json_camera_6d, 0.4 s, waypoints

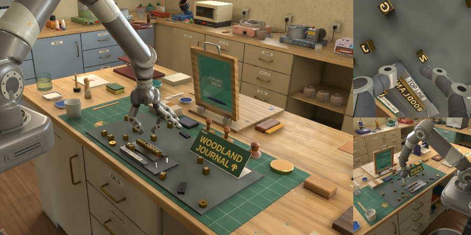R -113 42 1377, 3 91 42, 99 -8 11, 26, tips 0 -26 176, 30 121 160, 0 23 178, -30 122 160. Base. Camera 693, 2 -91 -42
{"arm": {"position": [-0.113, 0.042, 1.377], "rotation": [-0.128, -0.409, 0.904, 0.991, -0.079, 0.105], "gripper": 0.026, "thumb": [0.000, -0.026, 0.176], "index": [0.030, 0.121, 0.160], "middle": [0.000, 0.023, 0.178], "ring": [-0.030, 0.122, 0.160]}, "base": [0.000, 0.000, 0.000]}

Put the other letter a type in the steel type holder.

{"arm": {"position": [-0.049, 0.001, 1.467], "rotation": [0.539, -0.344, 0.769, 0.842, 0.194, -0.504], "gripper": 0.026, "thumb": [0.000, -0.026, 0.176], "index": [0.030, 0.124, 0.157], "middle": [0.000, 0.023, 0.178], "ring": [-0.030, 0.126, 0.156]}, "base": [0.000, 0.000, 0.000]}
